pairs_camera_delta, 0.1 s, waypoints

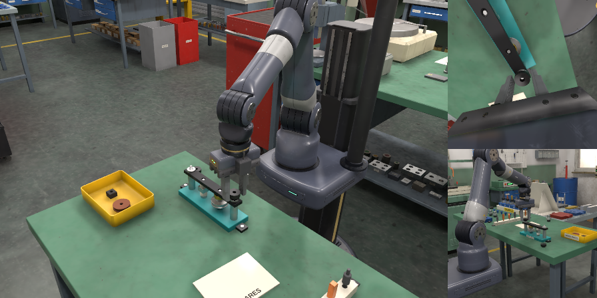R 26 106 922, 0 86 50, 86 -25 44, 36. Base. Camera 1475, 1 -86 -51

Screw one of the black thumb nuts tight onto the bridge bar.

position x=+0 y=+0 z=-1 rotation rx=+0.1 ry=-13.6 rz=-8.0 | base forward=+0 left=+0 turn_left=+0.0
